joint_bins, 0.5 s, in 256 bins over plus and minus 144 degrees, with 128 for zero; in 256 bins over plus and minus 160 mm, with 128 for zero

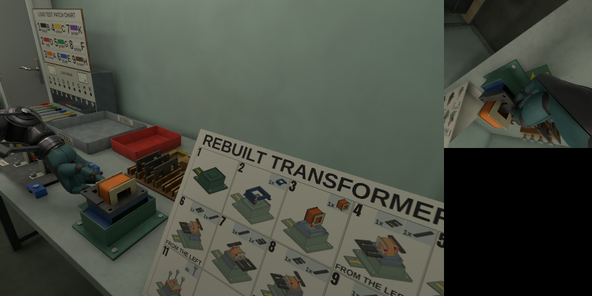R joints -8 81 76 -55 -75 -87, 649 -115 87, 33 -94 1, 4 0 -100, 3, tips 14 39 122, 24 56 122, 6 57 123, -8 28 65, -17 31 57. Torso joints 633. Base. Camera 416 -563 402, 79 45 -42, 53 -84 8

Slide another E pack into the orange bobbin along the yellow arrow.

128 128 128 128 128 128 66 128 118 128 128 139 129 128 138 128 127 129 132 128 128 133 128 128 128 128
